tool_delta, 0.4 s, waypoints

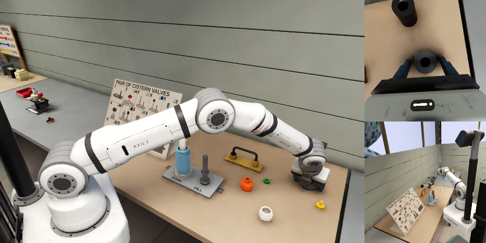R 454 663 709, 30 88 36, 77 0 -64, 78. Base. Camera 679, -1 48 88, 100 3 0

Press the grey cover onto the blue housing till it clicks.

R500500499500500500477 B500500500
